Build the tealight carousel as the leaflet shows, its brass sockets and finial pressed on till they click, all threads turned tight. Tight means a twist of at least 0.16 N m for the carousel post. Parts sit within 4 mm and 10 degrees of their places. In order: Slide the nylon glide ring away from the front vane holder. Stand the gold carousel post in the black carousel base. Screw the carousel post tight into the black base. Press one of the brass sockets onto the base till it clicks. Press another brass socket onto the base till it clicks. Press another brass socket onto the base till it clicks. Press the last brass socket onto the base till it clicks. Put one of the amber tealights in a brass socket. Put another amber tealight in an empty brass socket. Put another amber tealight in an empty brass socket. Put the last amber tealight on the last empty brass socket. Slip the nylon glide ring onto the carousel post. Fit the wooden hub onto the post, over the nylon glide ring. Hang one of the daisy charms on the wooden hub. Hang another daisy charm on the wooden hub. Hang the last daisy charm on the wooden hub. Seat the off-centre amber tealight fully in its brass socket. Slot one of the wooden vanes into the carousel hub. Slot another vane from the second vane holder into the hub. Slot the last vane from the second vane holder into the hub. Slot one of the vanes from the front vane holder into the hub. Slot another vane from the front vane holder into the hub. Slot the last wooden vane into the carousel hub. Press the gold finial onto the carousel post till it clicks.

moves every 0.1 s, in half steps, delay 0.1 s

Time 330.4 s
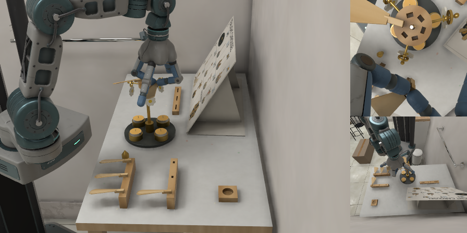C531 R481648541494600496595505471001t500490627i623500638m500510624r375500637e425577506

R451492561498498494500
R471510537494498500500
R488522518490500502500
R498518506
R500506500498498502500
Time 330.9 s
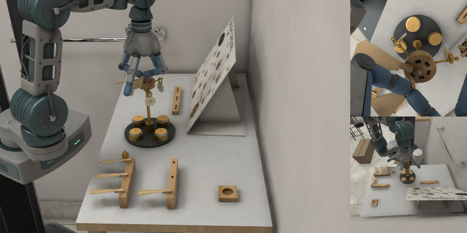C531 R473649552497599490596500471001t500490627i623500638m500510624r375500637e421575510

R498500498
R500500498500500500500
hold
R500500500
R500502502500500496500
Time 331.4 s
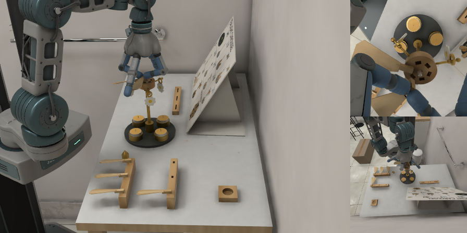C531 R473649551497599490596500472001t500490627i623500638m500510624r375500637e422576510

R500506504498502490500
R500506502498504490500
R500506500498502494500
R502506500
R500506500
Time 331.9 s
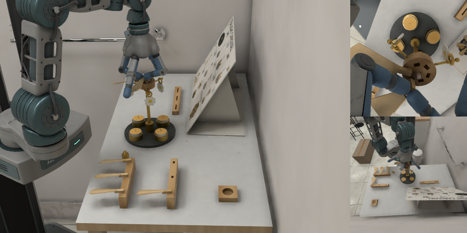C531 R473650552502599489595494470001t500490627i623500638m500510624r375500637e420575510

R500508500
R500510500
R500514500
R500500500
hold
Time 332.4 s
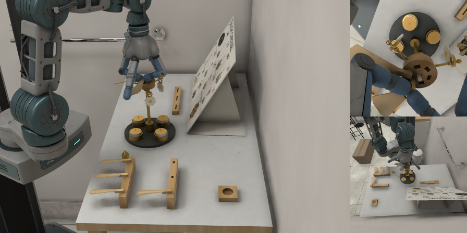C531 R473651552503599489595494470001t500490626i623500638m500510623r375500637e420575510

hold
R500500500
hold
hold
hold
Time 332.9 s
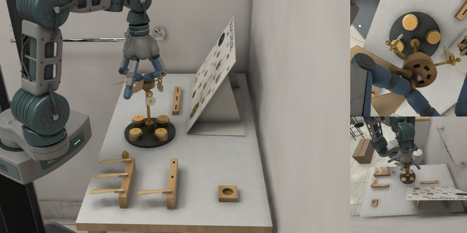C531 R473651552502599489595494470001t500490627i623500638m500510624r375500637e420575511

R500492500
R498486500
R498488500
hold
hold
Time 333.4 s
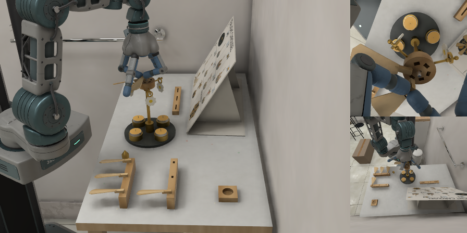C531 R473649552503599489595494470001t500490627i623500638m500510624r375500637e420575510

hold
R500502500500498500500
R502506500500494500500
R502508498500494500500
R500506498
R500504500
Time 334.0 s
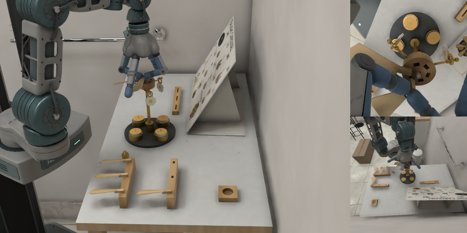C531 R473650552503599489596494473001t500490627i623500638m500510624r375500637e420575510

R500506500
R500508500
R500510500
R500510500
R500512500
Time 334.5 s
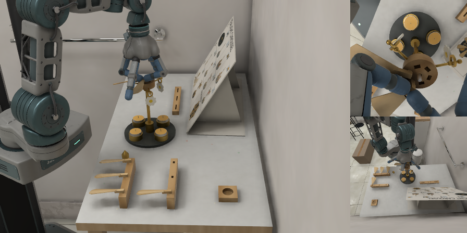C531 R473652552503599489596494473001t500490627i623500638m500510624r375500637e420575510

R500512500
R502500500
hold
hold
hold
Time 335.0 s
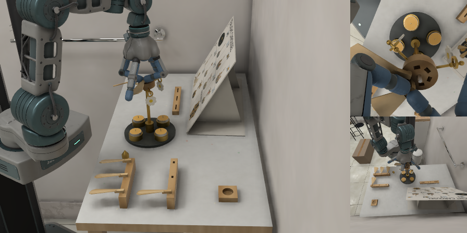C531 R473652552502599489596495473001t500490627i623500638m500510624r375500637e420575510

hold
hold
hold
R500506502
R500512502
hold
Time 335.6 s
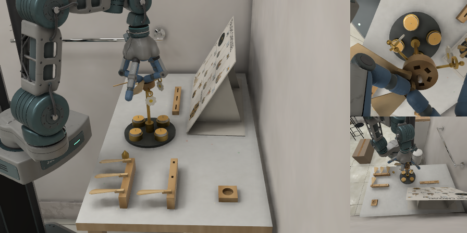C531 R473652552503599489596494473001t500490627i623500638m500510624r375500637e420575510

R502512502
R502500500
hold
hold
hold
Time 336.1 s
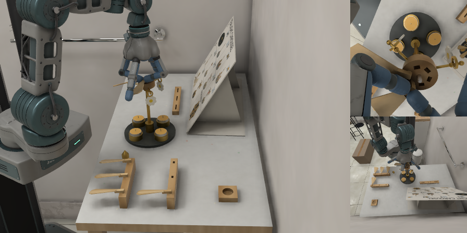C531 R473652552502599489596495473001t500490627i623500638m500510624r375500637e420575510

hold
hold
R500502502500510500500
R496502502500522500500
R496502502500530500500
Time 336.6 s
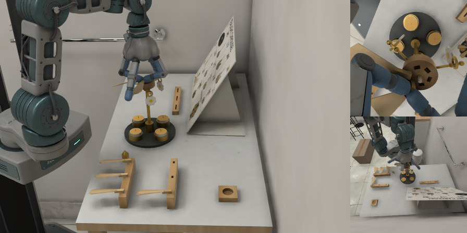C531 R473652552502599489596495471001t500490627i623500638m500510624r375500637e420575510

R494502504500536500500
R494502504500538500500
R494502504500538498500
R494502504500540500500
R496502506500540500500
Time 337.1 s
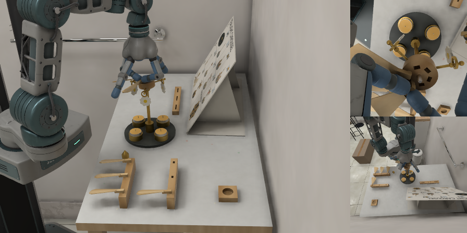C531 R471652552499599489582495443001t500490627i623500638m500510624r375500637e421576511

R496502506500538500500
R496502506500538500500
R496502506500540500500
R496502506500540500500
R498502506500540500500
